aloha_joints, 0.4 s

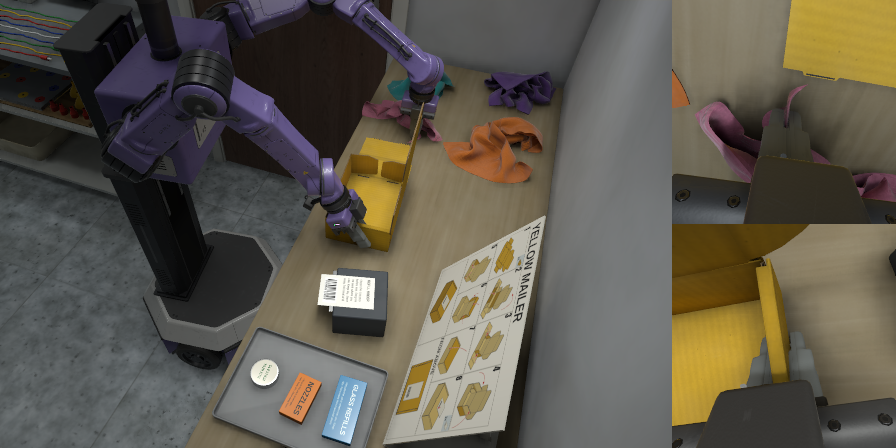R joints 141 6 17 115 -98 -23 114, 550 -169 826, 53 -3 -85, -5 -100 0, 13. L joints 111 28 43 67 -34 -79 -48, 620 262 818, 0 0 -100, -100 7 0, 3. Torso joints 652. Base. Camera 634 -915 1766, -13 63 -76, 98 22 1
[1.942, 0.491, 0.748, 1.175, -0.588, -1.375, -0.835, 0.03, 2.461, 0.099, 0.292, 2.011, -1.714, -0.396, 1.984, 0.14, 0.652, 0.000, 0.000, 0.000]

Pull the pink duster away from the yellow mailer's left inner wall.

[1.939, 0.522, 0.739, 1.145, -0.580, -1.390, -0.884, 0.03, 2.441, 0.113, 0.299, 2.011, -1.810, -0.426, 2.073, 0.09, 0.652, 0.000, 0.000, 0.000]
